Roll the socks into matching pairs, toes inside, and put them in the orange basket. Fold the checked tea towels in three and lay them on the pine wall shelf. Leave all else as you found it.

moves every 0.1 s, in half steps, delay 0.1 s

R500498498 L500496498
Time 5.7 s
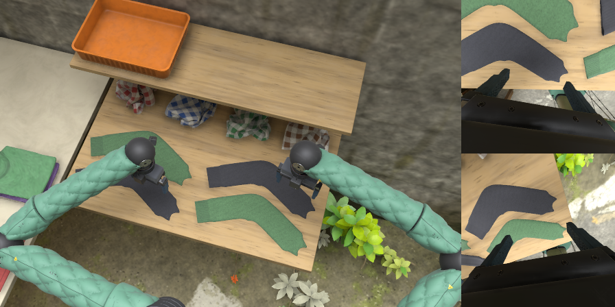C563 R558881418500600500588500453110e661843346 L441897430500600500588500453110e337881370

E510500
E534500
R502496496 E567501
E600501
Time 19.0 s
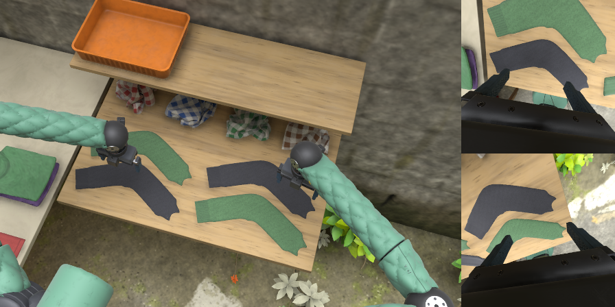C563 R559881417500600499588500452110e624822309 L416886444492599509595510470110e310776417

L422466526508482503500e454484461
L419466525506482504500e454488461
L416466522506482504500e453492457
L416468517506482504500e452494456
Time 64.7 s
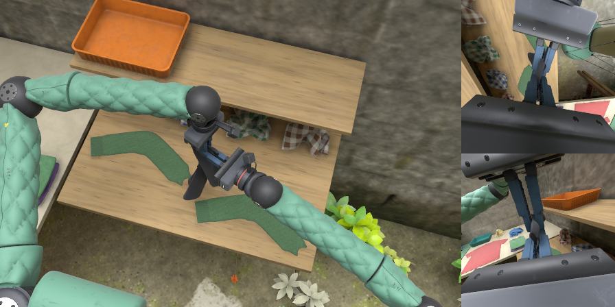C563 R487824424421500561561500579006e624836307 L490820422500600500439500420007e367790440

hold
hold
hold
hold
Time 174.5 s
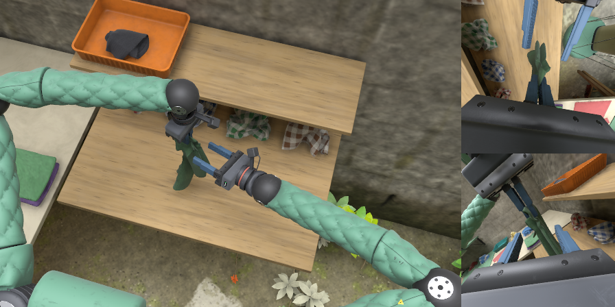C563 R486830423417505556555531578065e617786310 L476825430500600500444500417004e351779435

L530498474
L527498477
L523496480
L516496485
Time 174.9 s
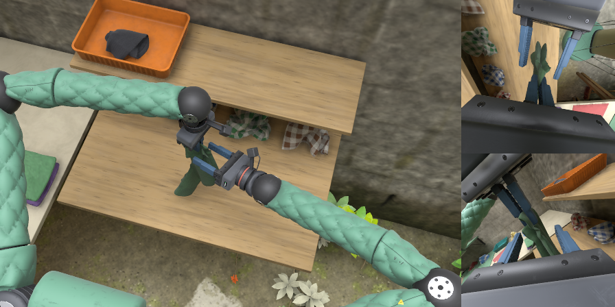C563 R486830423417505556555531578065e617786310 L485825424500600500444500417004e359778435

L509496489
L503498495
L499498496
hold
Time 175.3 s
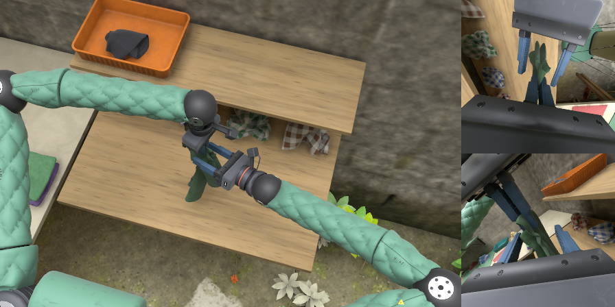C563 R486830423417505556555531578065e617786310 L488825422500600500444500417004e362777436

hold
hold
R495498497499500498460
R495498497499500498460 L498496499
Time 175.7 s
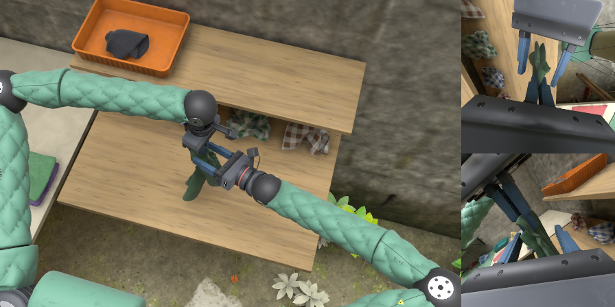C563 R486830423417505556555531578065e617786310 L488825422500600500444500417004e362777436

R496498499500500500460
R496498499500502500464
hold
hold
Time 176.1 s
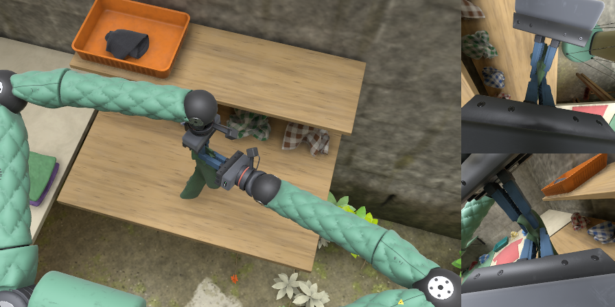C563 R486830423417505556555531578009e617786310 L488825422500600500444501417005e362777436

R499498502500500500500
hold
hold
hold
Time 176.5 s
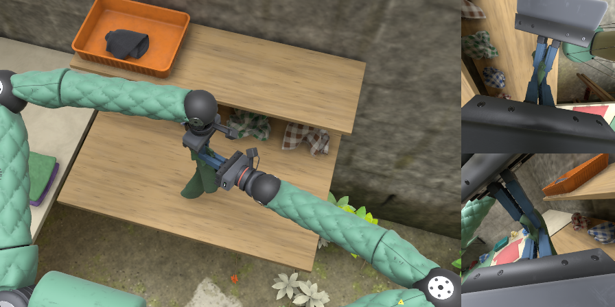C563 R486830423417505556554531578006e617785310 L488825423501600501444501417004e362777436

hold
hold
hold
hold
